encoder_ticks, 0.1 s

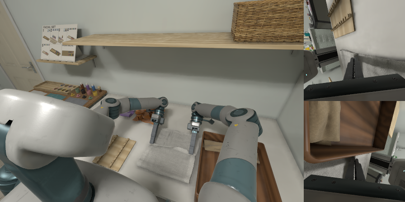R joints 91 18 -121 62 137 -103 -53, 551 -171 835, -76 1 -65, -65 1 76, 4. L joints 82 9 -102 53 126 -111 -44, 554 67 835, -76 1 -65, 65 -1 -76, 3. Torso joints 643. Base. Camera 2 -189 1533, 77 33 -54, 35 -93 -7
3083,2251,668,2749,3609,875,1442,4,2983,2145,888,2653,3482,787,1548,3,643,0,0,2048

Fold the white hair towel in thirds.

3080,2250,668,2744,3611,869,1440,19,2983,2147,888,2656,3483,787,1550,13,643,0,0,2048
